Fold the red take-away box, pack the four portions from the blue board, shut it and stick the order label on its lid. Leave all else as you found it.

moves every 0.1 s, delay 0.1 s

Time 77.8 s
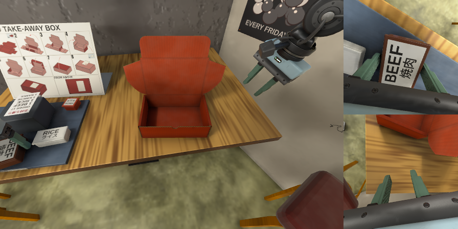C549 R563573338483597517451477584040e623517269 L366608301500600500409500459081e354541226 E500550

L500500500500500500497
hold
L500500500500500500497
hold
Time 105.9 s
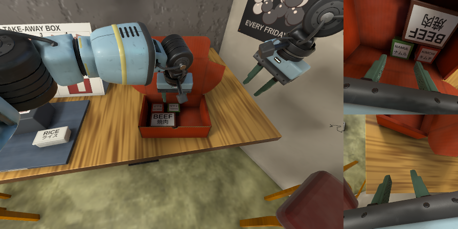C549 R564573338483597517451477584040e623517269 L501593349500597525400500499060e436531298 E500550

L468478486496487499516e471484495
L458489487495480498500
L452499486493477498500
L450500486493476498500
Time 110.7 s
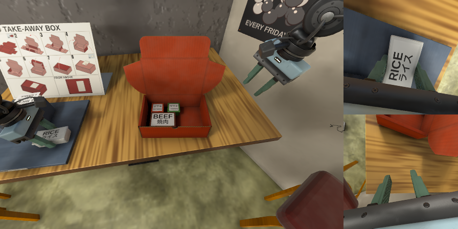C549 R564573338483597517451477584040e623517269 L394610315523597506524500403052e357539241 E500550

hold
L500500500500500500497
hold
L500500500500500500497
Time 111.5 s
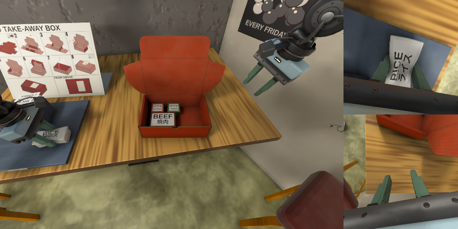C549 R564573338483597517451477584040e623517269 L394610315523597506524500403042e357539241 E500550

hold
hold
hold
L500490500
L500480500
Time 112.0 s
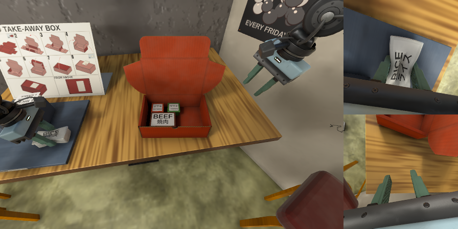C549 R564573338483597517451477584040e623517269 L394610315523597506524500403040e357539241 E500550

L500476500
L500474500
L501463501
L506454501500499500500
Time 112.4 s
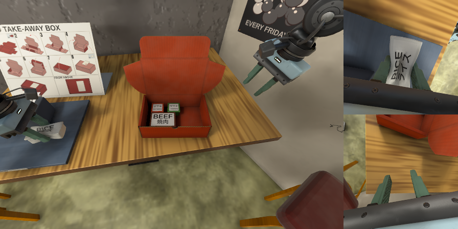C549 R564573338483597517451477584040e623517269 L394600315523597506524500403040e357538239 E500550

L521461504500493500500
L537476507500487500500
L547489509500483500500e509488521
L551497510500482500500
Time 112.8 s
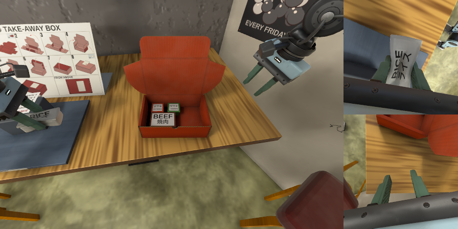C549 R564573338483597517451477584040e623517269 L403585316523597508533500406040e358534242 E500550

L553499510500481500500
L553500510500481500500
L553500510501482500500e522487535
L553500510501482500500e526485536
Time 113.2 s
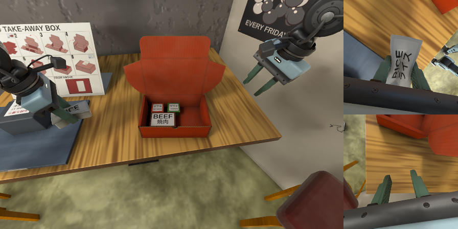C549 R564573338483597517451477584040e623517269 L426584321519597513558500418040e364530255 E500550

L552499510501481499500
L552500510500481499500
L552499510500481500500
L552499510501481500500e543488535
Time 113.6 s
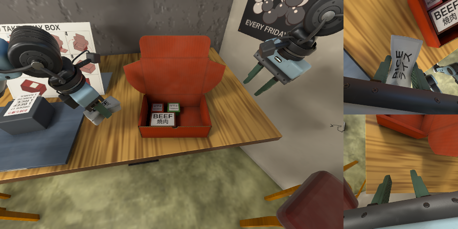C549 R564572338483597517451477584040e623517269 L449584325515597519578500437040e377524271 E500550

L553499510501482500500e545489532
L552500511501482500500e549492530
L552500510500481500500e551493526
L552499510500481499500e554493522
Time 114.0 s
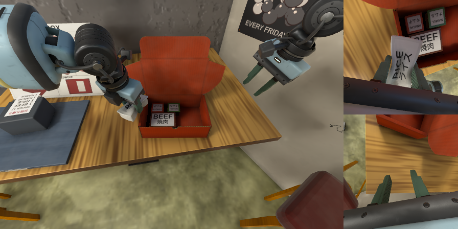C549 R564573338483597517451477584040e623517269 L472584330509597522592500460040e397520286 E500550

L552499510501482499500
L551500510501482500500
L552502510501483500500
L552505510501486500500
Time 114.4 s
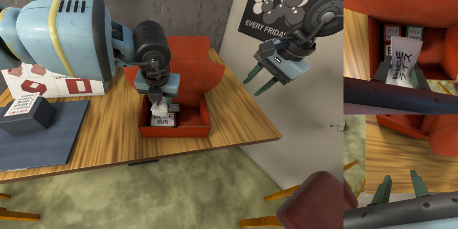C549 R564573338483597517451477584040e623517269 L494584334503597524599500487040e421518295 E500550

L550513509501492500500
L545517508
L528512505
L509504502
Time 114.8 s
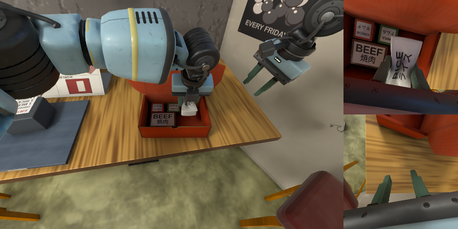C549 R564573338483597517451477584040e622517269 L516589338499597524600500501040e445524297 E500550

L499500501
L499500500500500499500
hold
L500501500
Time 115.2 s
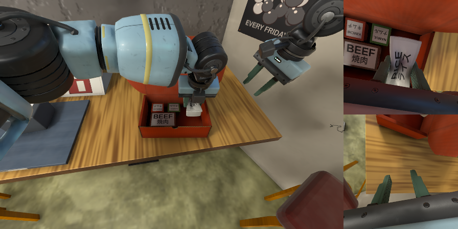C549 R564573338483597517451477584040e623517269 L518590338500597524600500501040e448525297 E500550

L499511500
L499523500e503510502
L499529500e504512502
L500528500
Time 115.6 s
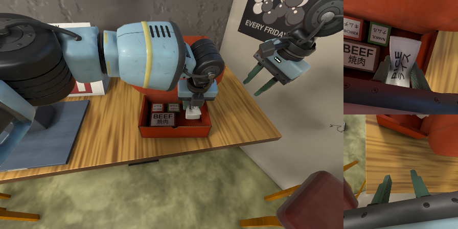C549 R564573338483597517451477584040e623517269 L518595338500597524600500501040e448527297 E500550

L500523500
L500520500
L501518500
L501517499
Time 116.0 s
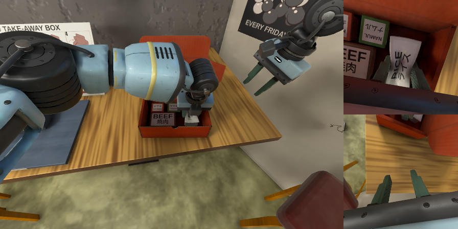C549 R564572338483597517451477584040e623517269 L518606338500597524600500501040e449532298 E500550

L500510500
hold
hold
hold
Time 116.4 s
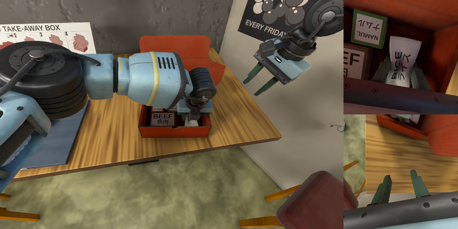C549 R564572338483597517451477584040e623517269 L518611338500597524600500501040e450535298 E500550

hold
L500500500500500500526
hold
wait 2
L500497500
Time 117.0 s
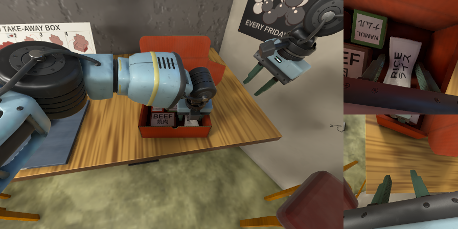C549 R564572338483597517451477584040e623517269 L518611338500597524600500501066e450535298 E500550

L500483500
L499467499
L499455496
L498451492500500500475
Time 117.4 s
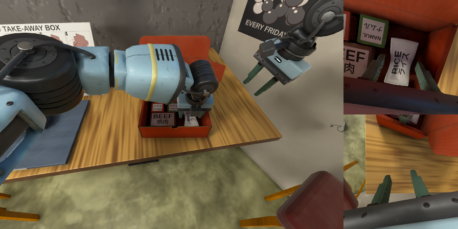C549 R564572338483597517451477584040e623517269 L518603338500597524600500501066e448531298 E500550

L491455491500502501500
L483462493499506501500
L483475496498515502500
L486487498498525503500e482492499
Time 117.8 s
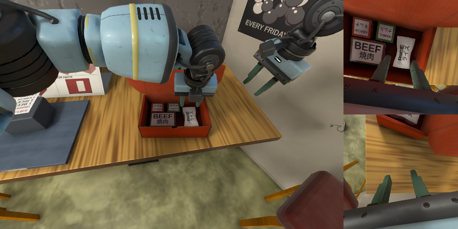C549 R563572338483597517451476584040e622517269 L514584335501597524600500497041e442520296 E500550

L485493499498529503500
L481492500498530503500
L477491500498530503500
L475489499498530504500
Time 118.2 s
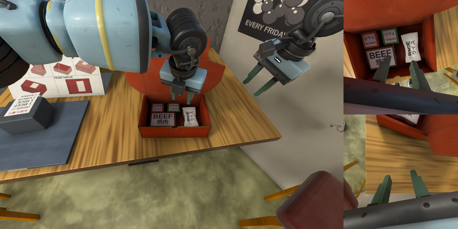C549 R564573338483597517451477584040e622517269 L507579334506598521591504458041e432518296 E500550

L475489499498530504500
L475489499498530503500
L475490499497530503500
L475489500497530504500
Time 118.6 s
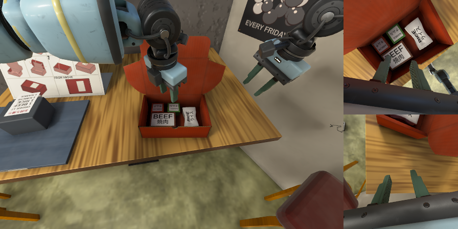C549 R564573338483597517451477584040e623517269 L496575334509598515563506422041e421519295 E500550

L475489499498530504500
L475488499498530503500
L475489499498530503500
R499499501500501500500 L476489500498530503500e487497495
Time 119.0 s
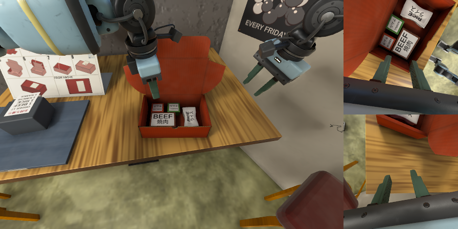C549 R564573338483597517451477584040e623517269 L485570334510599508522506403041e412519293 E500550

R494492502497506500500 L479491500498530504500
R488484504494511499500 L482491502498529504500
R485480506493514499500 L481492506499522502500
R484481506493514499500 L479490512501513501500
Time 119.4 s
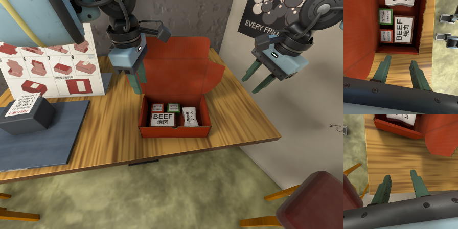C549 R561569339485598514458480589040e619515272 L476566334507600502478504403041e408519291 E500550

R485483507493514499500 L479487526503498500500
R484484510493514499500e473486514 L481486540505484498500
R480487518497514499500 L483487549506476496500
R475490526501514500500 L486488548507475496500
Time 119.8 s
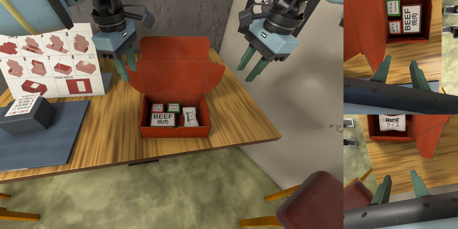C549 R554561342488599507478491597040e609509278 L467560345508600506478508403041e407518290 E500550

R473494531504513500500 L492492530505484498500
R475497531505512500500 L498498511
R484499520503507500500
R494499507
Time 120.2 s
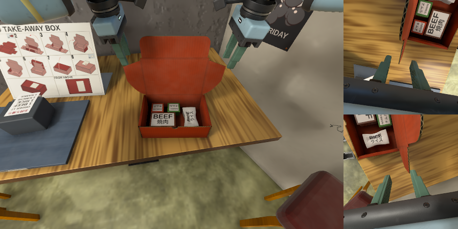C549 R543558354491599513498487599040e594507285 L463557358509599514502514401041e411518291 E500550

hold
hold
hold
hold
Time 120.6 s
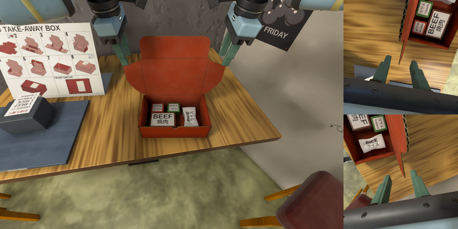C549 R542558356491599514499486599040e592507286 L463557358509599514502514401041e410518291 E500550

R500511502496500500485 L500510500496500500486
R500522503492500500500 L500521499492500500500
R500528504490499500500 L500527500490500500500
R500524503491499500474 L500524500491500500474
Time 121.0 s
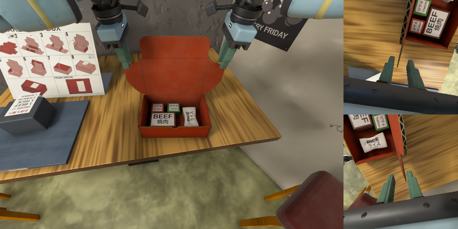C549 R542564357491599506499493600025e590510288 L463563358509599507502507400027e412520293 E500550

R500514501495500500500 L500514499494501500500
R500504500498500500500 L500504499
R500501499 L500500499500500500500
R500501499500502500500 L500500499500498500500
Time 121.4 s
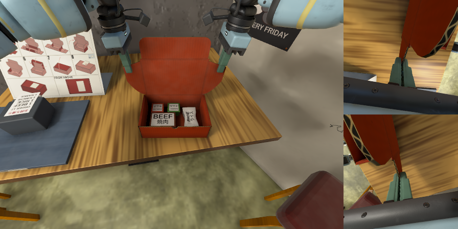C549 R542569358491600499499501600001e586514292 L463568358509600500501500400002e416524295 E500550

R499501496500510500500 L500500496500490500500e494496497
R499501493500519500500e507489494 L501500492500481500500e492494495
R498501491501523500500e509489493 L502500491501476500500
R497501490501525500500e509490493 L503500491501475500500
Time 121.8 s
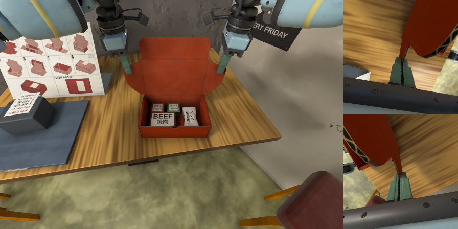C549 R542569356491600502518500598001e588512290 L463568355509600502520501402002e413522294 E500550

R496501490500525500500 L503501491501476500500
R496501490500524501500 L504501491501476500500
R495501491501524501500 L505501491501475499500
R494501491501524501500 L506501491502475499500
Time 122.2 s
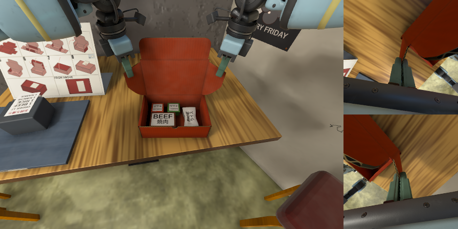C549 R540569351493599507552498586001e592508287 L465568351507599507553502415002e409520292 E500550

R493501491501524501500e504496496 L506501492502476499500
R493501491501525502500e504497497 L507501492503476499500
R492501492501524502500e503499498 L507502492503476499500
R492501492502524502500e503502500 L507502493503476499500
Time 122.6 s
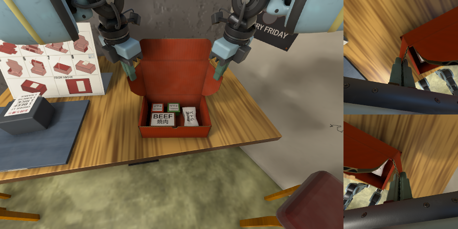C549 R538570348495599513579496561001e594506285 L468568347505599512580503440002e407519290 E500550

R492502493502524503500e502500499 L508502494504476498500
R492502493502524503500e501501500 L508502494505476498500
R491502494502524503500e501503501 L508502494505476498500
R491502494502524504500e499501501 L508502495505476498500
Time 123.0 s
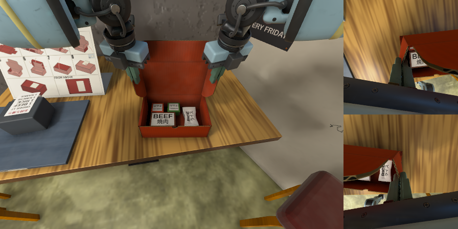C549 R534570344498598520595496530001e595506285 L471569344503598518596502472002e407516290 E500550

R491502494503524505500 L508503496505476497500
R492503494504522505500e499499500 L508504495507477497500
R495507490510516504500e510507499 L505507491513484498500
R498511485516508503500e520512496 L502511486519492499500
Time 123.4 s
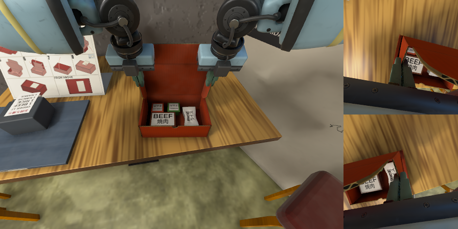C549 R531572342501596529600500497001e594505285 L475570342500596527600498505002e408515289 E500550

R500514482520502502500e520509494 L499515483523498501500e487494492
R501517481521500501500e515508496 L498517483524500502500
R502519483521499500500e512517501 L498519485525501502500
R503521485522499500500e508526506 L498521487525501502500
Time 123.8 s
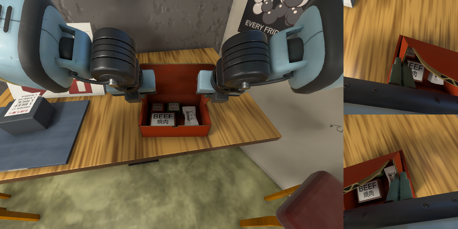C549 R530578335501581559600502495001e600509283 L475577335499582557600497506002e403513287 E500550

R502522487522499500500e502526509 L498522489525501502500
R502521489520499500500e494526511 L498520490523501501500
R501513494512499500500e497516507 L499513494515500500500
R501505498
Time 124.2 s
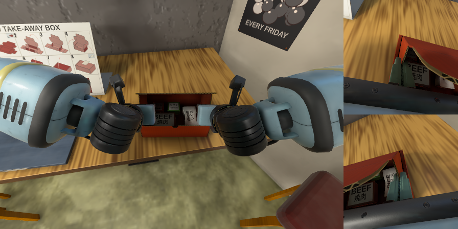C549 R531587330500558582600502499001e601520287 L475586329499560580600497503002e405518290 E500550

hold
hold
R501500499499500501524
hold
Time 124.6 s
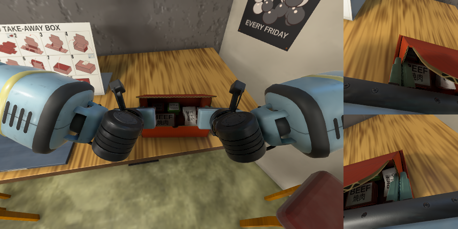C549 R531587330500557582600502499001e600521288 L475586329499559581600497503002e406520290 E500550

hold
hold
R500499499498500500500
R501489489491498498500
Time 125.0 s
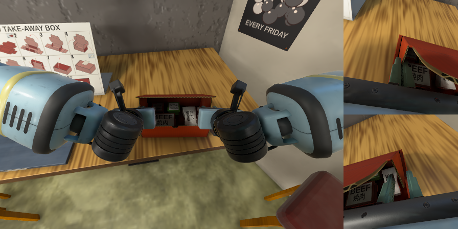C549 R531587329499558582600503499025e601521287 L475586329499558581600497503002e406520290 E500550

R505479480485495497500
R514480486488486497500
R523489499493477498500e555505459
R528493509495473498500e556514454
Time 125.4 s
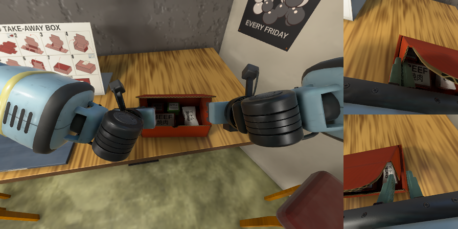C549 R535580324491570570599499513025e609514280 L475586329499558581600497503002e407520291 E500550

R526493512496473499540e544510456
R518494513496476504540e532512465
R510494514494481511540e523519476
R505496515491484515540e514524488
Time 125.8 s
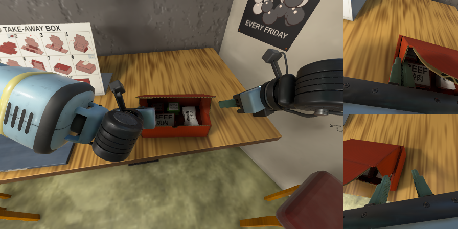C549 R544578329464574556588506548054e629520262 L475586330499558581600497503002e406520291 E500550

R501496516490486517540e509528496
R499497516490488518534e504531504
R498497518489488520500e497536511
R497497520488487521500e491536517
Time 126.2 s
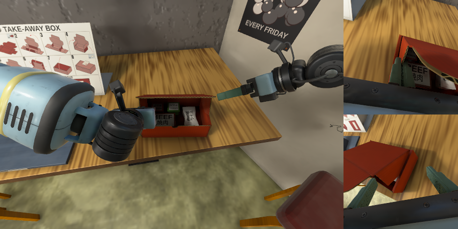C549 R545576336436568535572536560110e633531260 L475586329499558581600497503002e406520290 E500550

R495497520488486522500
R494497521488486523500
R491501520488487522500
R486504520490489519500
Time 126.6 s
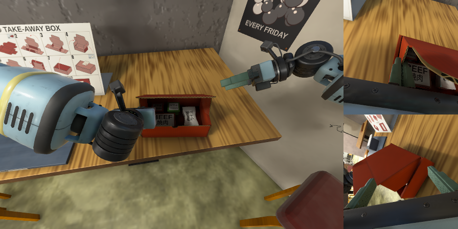C549 R543576345412547509542567562110e627546269 L475586330499558581600497503002e406520291 E500550

R475513519494494511500
R465521518498498504500
R459525516
R461526514
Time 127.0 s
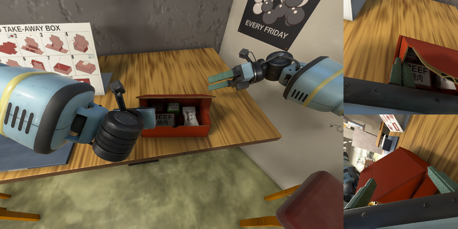C549 R530582353406534497526576559110e612555281 L475586329499558581600497503002e406520291 E500550

R472521506
R483514497
R489511493
R490509493 L500499500501500500524
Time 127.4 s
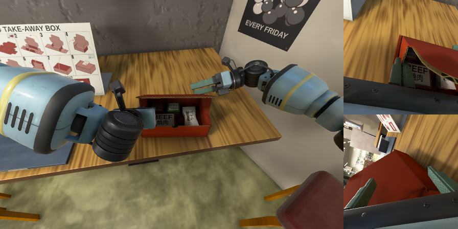C549 R519590354406534498526576559110e603560286 L475586329499558581600497503002e406520291 E500550

R494505496
hold
hold
L500498498499500500500
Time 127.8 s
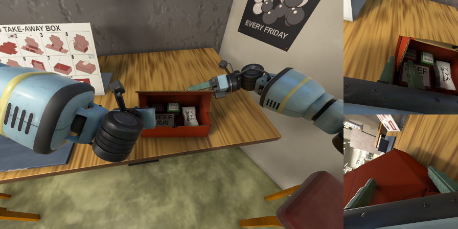C549 R517592353406534498526576559110e603561286 L475586330499558582600497503026e406520291 E500550

L502487485494501501500
L506475472488501502500
L516473470485501502500
R500501499 L527478475484501501500e520476498
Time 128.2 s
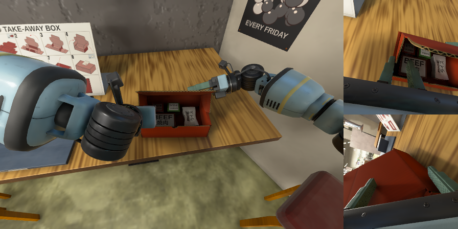C549 R517592353406534498526576559110e604561286 L477579322499567574600499502026e406515289 E500550

L535480477484500500500
L539479478484500500500
L540477484486500500500
L540475492488500500524
